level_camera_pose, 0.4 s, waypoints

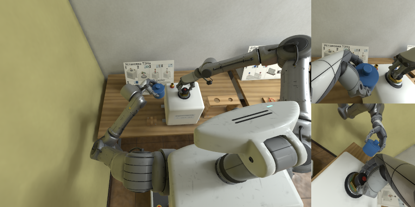R 178 781 603, -1 100 3, -100 -1 -2, 35, tips 14 23 134, 25 74 135, 6 75 135, -12 47 60. L -8 742 581, 70 71 6, 12 -3 -99, 72, tips 12 -7 134, 25 -96 135, 7 -96 135, -11 -89 131. Base. Camera 1088, -2 84 54, 100 2 0
R545695401499600503400499498035t500500500i500500500m500500500r500500500 L498685395570571506512497401072t500500500i500500500m500500500r500500500 B500500500

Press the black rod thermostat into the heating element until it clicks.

R545695401499600501400499499020t505545482i497478493m500479492 L498686396571571506512497401057t502459492i497523499m500513498r501503500
